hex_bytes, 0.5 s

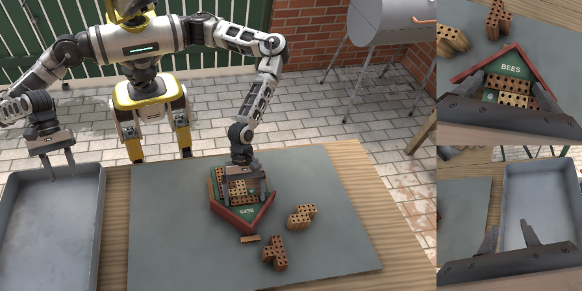R -425 713 479, 24 77 -60, -93 0 -38, 45. L 96 833 475, 9 82 -57, -99 0 -16, 103. Base. Camera 916, 1 77 64, 100 -2 0

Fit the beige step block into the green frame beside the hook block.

8008008008008008009628F08006A080080080010C800800800
